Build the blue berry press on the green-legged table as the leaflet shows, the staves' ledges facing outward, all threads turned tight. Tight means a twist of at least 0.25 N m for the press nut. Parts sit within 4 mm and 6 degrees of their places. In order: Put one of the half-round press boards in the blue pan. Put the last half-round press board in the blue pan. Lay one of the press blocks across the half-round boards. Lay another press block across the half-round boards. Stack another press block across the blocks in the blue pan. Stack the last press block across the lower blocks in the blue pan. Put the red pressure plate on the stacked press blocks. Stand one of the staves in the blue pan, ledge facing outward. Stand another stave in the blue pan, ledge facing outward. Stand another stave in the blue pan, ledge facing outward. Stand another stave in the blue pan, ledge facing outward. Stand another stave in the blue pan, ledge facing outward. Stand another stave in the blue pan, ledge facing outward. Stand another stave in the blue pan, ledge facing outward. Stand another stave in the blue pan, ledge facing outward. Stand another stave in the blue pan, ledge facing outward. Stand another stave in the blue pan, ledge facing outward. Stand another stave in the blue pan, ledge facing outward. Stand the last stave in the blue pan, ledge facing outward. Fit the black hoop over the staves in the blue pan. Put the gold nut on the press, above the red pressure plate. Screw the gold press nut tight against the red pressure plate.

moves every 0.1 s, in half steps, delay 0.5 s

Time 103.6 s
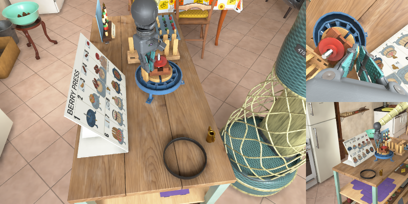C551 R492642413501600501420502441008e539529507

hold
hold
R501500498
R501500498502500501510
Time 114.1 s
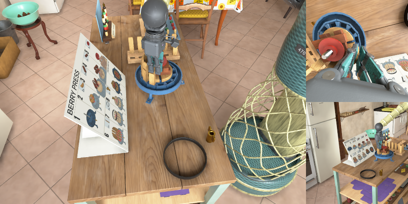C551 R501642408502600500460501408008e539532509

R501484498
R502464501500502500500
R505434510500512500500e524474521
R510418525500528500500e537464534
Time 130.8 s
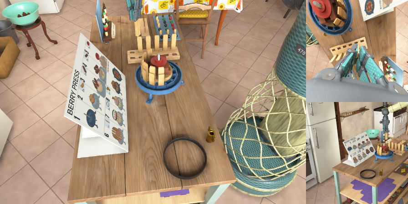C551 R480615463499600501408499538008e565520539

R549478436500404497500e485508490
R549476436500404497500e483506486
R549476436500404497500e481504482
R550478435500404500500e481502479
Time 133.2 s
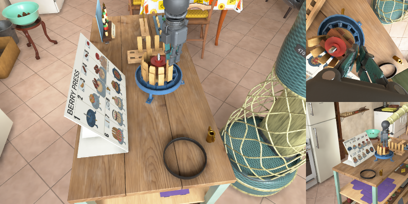C551 R518635414501600500559499420008e544535523

R501510498
R500510500
R500510500
R501510498
R501510498
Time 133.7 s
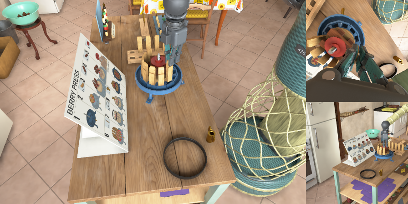C551 R518636414501600500559499420008e543535523

R500510500
R500510500
R500512500
R500512500
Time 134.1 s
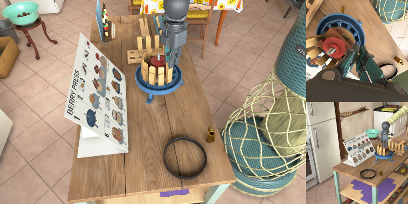C551 R518638414501600500560499420008e543536523

R501510498
R501508498
R501506498
R500504500
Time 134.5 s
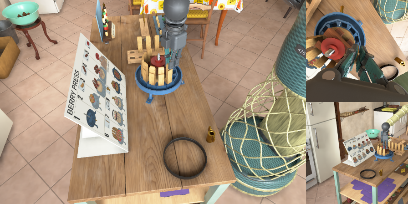C551 R518640414501600500560499420008e542537523

hold
hold
R501500498
hold
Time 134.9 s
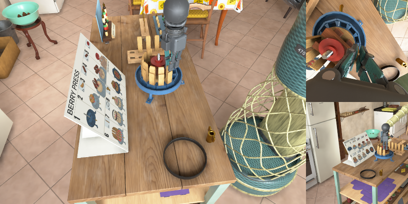C551 R518642414501600500560499420008e542537522

hold
hold
R500500500500500500510
R500500500500500500507
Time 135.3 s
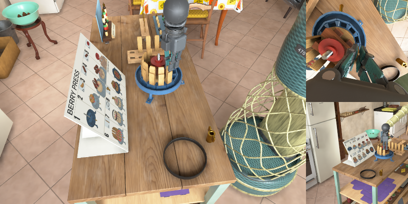C551 R518643414501600499560499420008e542537522

hold
hold
R501494498
R501480498
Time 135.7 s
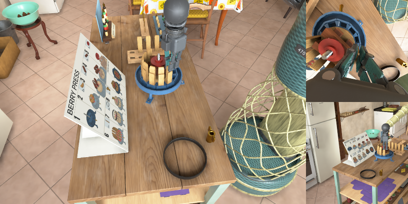C551 R518643414500600500560500420008e542537522

R500458503
R494428513500504500500
R481422534500508500500e532486543
R459450567500514500500e533508563
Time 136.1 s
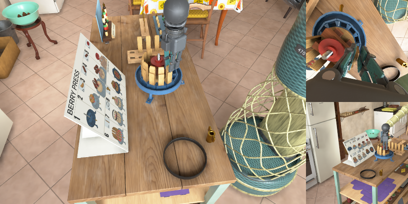C551 R518643414500600500560500420015e542537522

R442488595501520498500e533526573
R436514606501522498500e533536573
R436520606503524500510e530538567
R439522603502524501500e529538562
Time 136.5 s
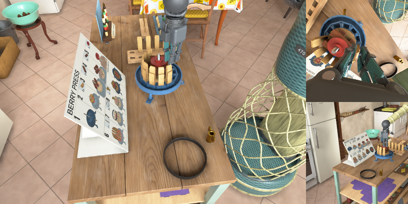C551 R516631416500600499558500419015e545534525

R437522604502522501500e529536556
R438524607503522500500e528536550
R436522606503524500500e525536545
R437522604502524501500e525536542
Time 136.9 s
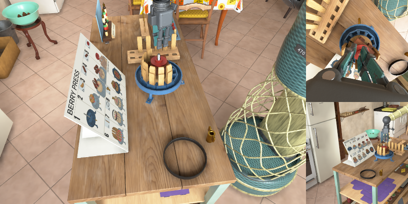C551 R505629436501600499546499411015e552538539

R440524601502522501500e520530532
R444530597502520501500e515528526
R452536578502516501500e509526518
R471544546502510501500e499520507
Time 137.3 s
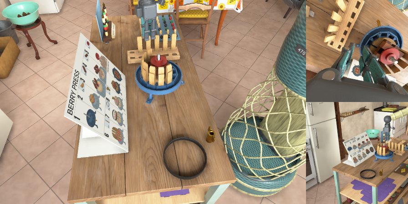C551 R491634459501600500531499405025e559546552

R489540519e494514500
R498528506503502503500e494508498
R500516500
R501510498
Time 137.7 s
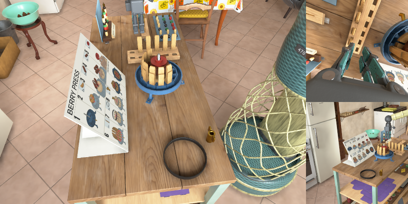C551 R479640480501600499515499401025e563553560

R501506498500500500500
hold
hold
R500510497
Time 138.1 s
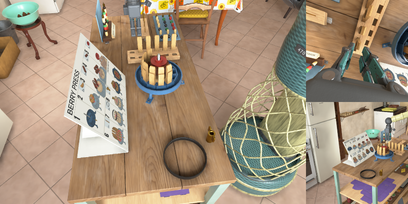C551 R476647484501600500512500401025e563557561

R500524497
R500530497
R500526497498500499500
R501518498
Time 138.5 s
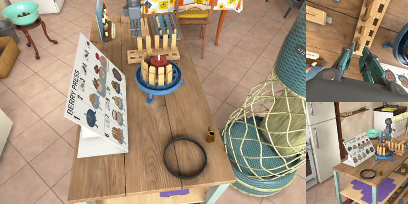C551 R476648484501600500512500401025e563557560

R501512498
hold
hold
R501498498500500500475
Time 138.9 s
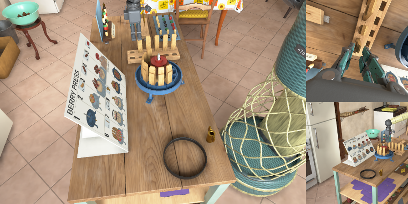C551 R476653484501600500512500401025e562558560

hold
hold
hold
hold
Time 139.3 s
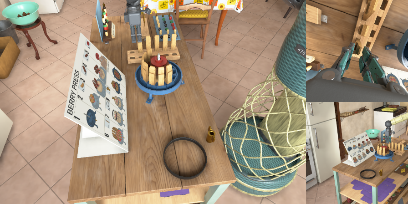C551 R476656484502600500512500401025e561559559

hold
R501482498
R503462497502502501500
R510434488502512501500e512484505
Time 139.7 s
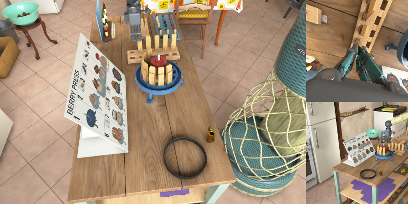C551 R476656484502600500512499401008e561559559

R521414473500526500500e515478505
R538410449500548500500e511466496
R554422428500568500500e505456485
R561436416500578500500e500450479
R563442414498580499500e498446472
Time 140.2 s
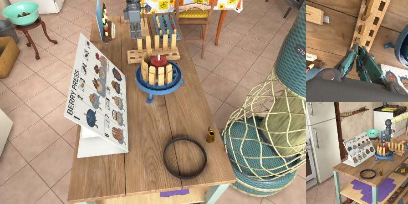C551 R477650484501600500510500400008e562557560

R564446415498582499500e496446468
R564446415498584499500
R564446413498582499500
R564446413498582499500
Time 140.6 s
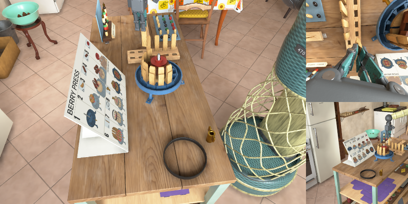C551 R485633472500600500470500404008e564551559

R565446411500584500500e503424444
R568444411498586499500e505424439
R568452408498586499500e507420430
R568464408498586499500e509416421
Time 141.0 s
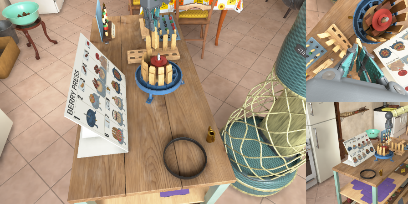C551 R499621454500600500421500439008e564538553

R554508428498568499500e499442431
R531564458498542499500e480480446
R510600482498518499500e465512465
R498606496498506499500e460526473
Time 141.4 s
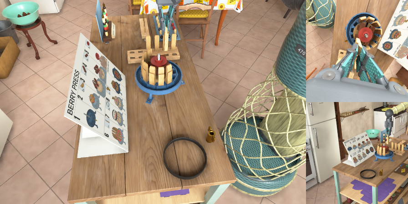C551 R513610435500600500400500497008e565522540

R500588500e466526481
R503562500
R501538498
R500524500
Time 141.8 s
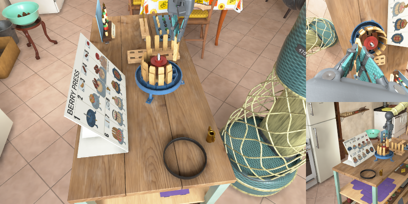C551 R522615422500600501408499539008e564509525

R500514500
R501506498
hold
hold
